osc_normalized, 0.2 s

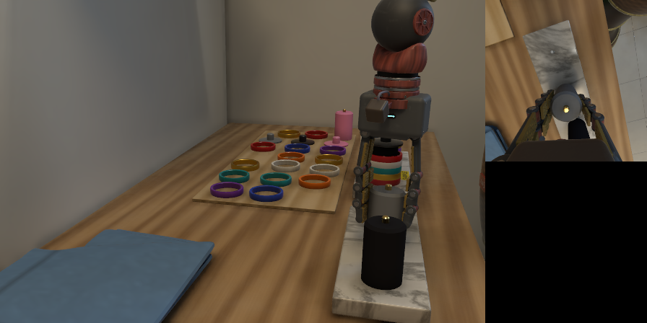R 421 286 89, 1 0 -100, -94 34 -1, 52. Base. Camera 505 1030 372, 17 -95 -27, -98 -18 -1

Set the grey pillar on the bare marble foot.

[0.002, -0.001, -0.003, 0.007, -0.001, -0.007, 0.00, 0.000, 0.000, 0.000]
